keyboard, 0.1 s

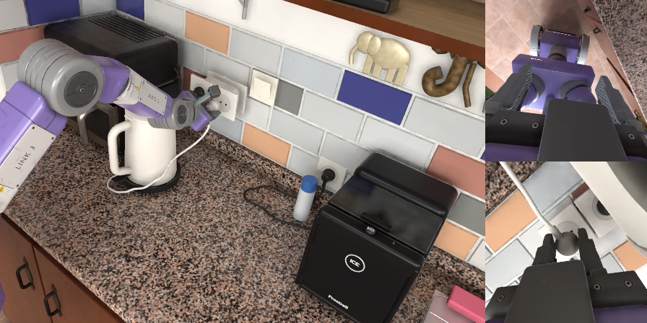R -23 541 982, 39 36 85, -71 -46 53, 34. L -576 375 641, 0 100 0, 99 0 14, 94. Camera 756, 7 58 81, 99 -12 0

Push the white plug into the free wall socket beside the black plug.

R> a1 x34
